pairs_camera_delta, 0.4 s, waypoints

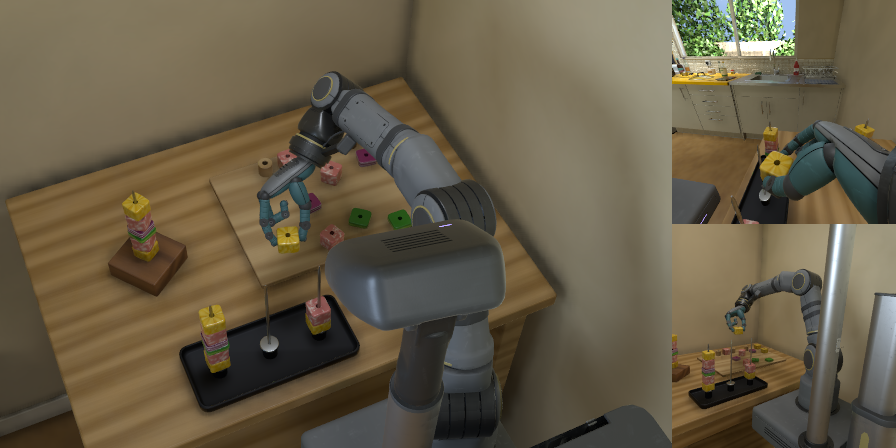R -71 18 1443, 14 98 14, -98 16 -15, 17, tips 13 19 105, 13 59 105, 6 37 53. Base. Camera 1368, 2 -62 -79

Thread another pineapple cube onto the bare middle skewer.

position x=-33 y=+48 z=-49 rotation rx=+0.3 ry=-9.3 rz=-11.8 grip=-15 thumb thumb_x=+0 thumb_y=+9 thumb_z=-2 index index_x=+1 index_y=-9 index_z=-2 middle middle_x=+0 middle_y=+0 middle_z=+1 | base forward=+0 left=+0 turn_left=+0.0
